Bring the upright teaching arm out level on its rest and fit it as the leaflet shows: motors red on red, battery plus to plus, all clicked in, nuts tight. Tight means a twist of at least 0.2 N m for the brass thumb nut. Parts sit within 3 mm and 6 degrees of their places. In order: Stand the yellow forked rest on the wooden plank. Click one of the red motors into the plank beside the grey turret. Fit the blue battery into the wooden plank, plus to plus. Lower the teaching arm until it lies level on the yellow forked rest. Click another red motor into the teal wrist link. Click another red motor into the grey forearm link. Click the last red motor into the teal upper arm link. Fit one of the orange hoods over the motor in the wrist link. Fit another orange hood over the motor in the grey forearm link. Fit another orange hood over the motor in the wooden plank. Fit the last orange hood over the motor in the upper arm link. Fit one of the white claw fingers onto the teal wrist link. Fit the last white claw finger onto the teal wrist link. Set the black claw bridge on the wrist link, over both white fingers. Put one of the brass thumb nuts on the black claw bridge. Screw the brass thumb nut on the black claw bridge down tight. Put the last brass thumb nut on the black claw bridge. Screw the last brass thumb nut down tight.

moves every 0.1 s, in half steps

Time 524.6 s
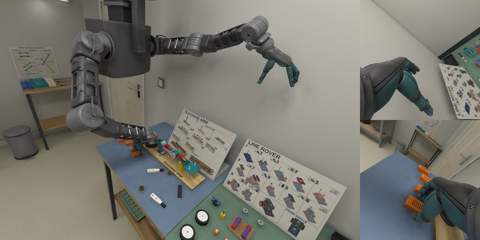C528 R446680461500600500441500581043t515518624i524575625m507576625r490540566e414581389 L599536415525596515416514552096t515512623i521394624m504394625r487393622e521513498

R500506500
hold
hold
Rt500504500i500495500m500496500
hold
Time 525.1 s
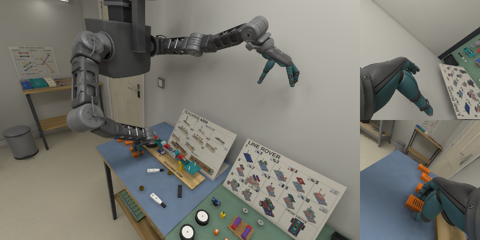C528 R446680461500600500442500581041t515519624i524574625m507575625r490540566e414581390 L599536415525596515416514552096t515512623i521394624m504394625r487393622e521513498

Rt500504500i500495500m500496500
Rt500503500i500495500m500496500
Rt500503500i500495500m500496500
Rt500503500i500495500m500496500
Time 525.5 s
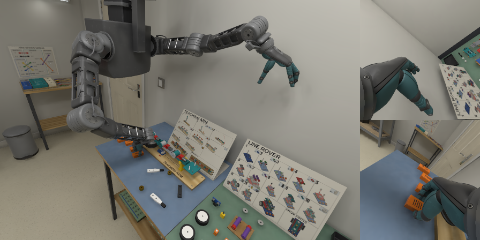C528 R446680461500600500442500581030t515523624i524567626m507569625r490540566e414581390 L599536415525596515416514552096t515512623i521394624m504394625r487393622e521513498

Rt500500501i500499500m500496500
Rt500498500m500496500
Rt500504499i499496499m500499499
Rt501516496i499491498m499496498r500500498
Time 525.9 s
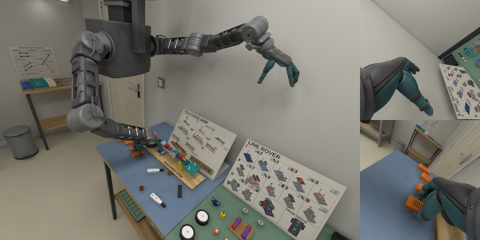C528 R446680461500600500442500581029t515523624i524566625m507566625r490540566e414581390 L599536415525596515416514552096t515512623i521394624m504394625r487393622e521513498

Rt502526493i498488497m499492497r500500497
Rt503527492i498486496m499489496
R500498500m500488496r500500497
R500482500i498484495r500500497
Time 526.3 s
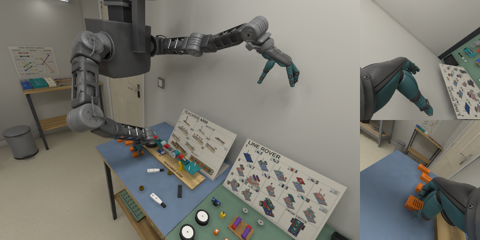C528 R446680461500600500442500581026t514525624i523565626m506566625r490540562e414581390 L599536415525596515416514552096t515512623i521394624m504394625r487393622e521513498

R502460499t503526491i498485495e500480480
R515436494500508500500r500500497e497468470
R530422487500518500500
R559426475500534500500
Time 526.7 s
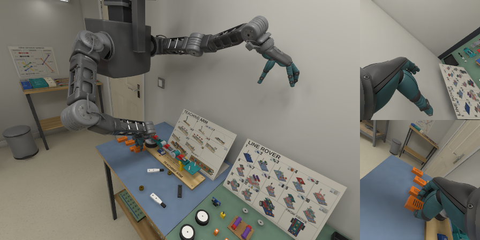C528 R449669460501600500447501585025t514525624i523565626m507566625r490541559e413576384 L599536415525596515416514552096t515512623i521394624m504394625r487393622e521513498

R583438467500546500500r500501498
R599448462501556502500
R601454461501558502500
R601456458500558500500r500501499
